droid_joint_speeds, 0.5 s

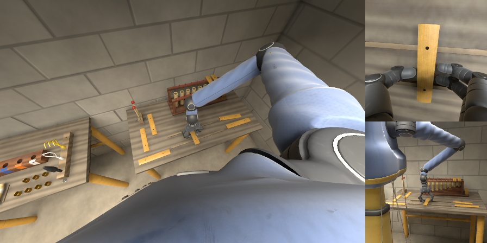R joints 78 37 -125 114 -60 -28 71, 520 -226 18, 1 -10 -99, -7 99 -10, 44, tips 0 -33 159, 15 33 161, -15 33 160. Torso joints 908. Base. Head -16 58. Camera 123 -25 929, 50 -14 -85, -28 -96 0

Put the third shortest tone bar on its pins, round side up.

[-0.01, 0.00, 0.00, -0.02, 0.01, 0.00, -0.02, 0.69, 0.000, -0.012, 0.002, 0.000, 0.006, -0.001, 0.000, 0.007, -0.001, 0.000, 0.000, 0.000, 0.000, 0.00, 0.00]
